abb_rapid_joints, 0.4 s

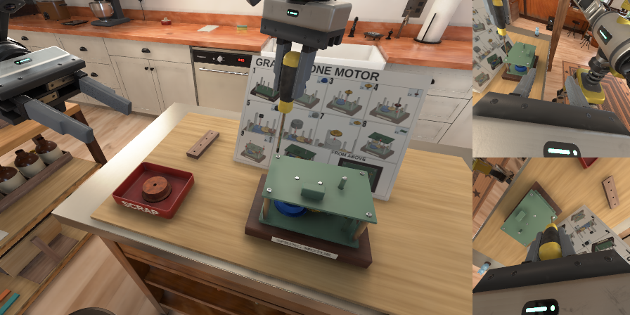R joints 116 -5 -96 50 -64 98 86, 489 54 308, 0 3 -100, 49 87 3, 29. L joints 105 98 -92 114 159 -80 107, 303 265 314, -1 -94 -35, -100 1 0, 59. Torso joints 490. Base. Head 18 41. Camera 120 26 461, 72 24 -66, 31 -95 0
T_ROB_R: MoveAbsJ [115.5,-5.1,-96.2,50.0,-63.8,98.4,85.6], vmax, fine, tool0;
T_ROB_R: g_MoveTo 28.9;
T_ROB_L: MoveAbsJ [104.5,98.3,-92.1,114.1,159.3,-79.9,107.1], vmax, fine, tool0;
T_ROB_L: g_MoveTo 58.8;
Set_torso [489.7];
Set_base [0.0,0.0,0.0];
Set_head [18.2,41.0];

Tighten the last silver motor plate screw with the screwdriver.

T_ROB_R: MoveAbsJ [114.1,-2.0,-90.6,58.2,-68.2,99.6,38.0], vmax, fine, tool0;
T_ROB_R: g_MoveTo 18.9;
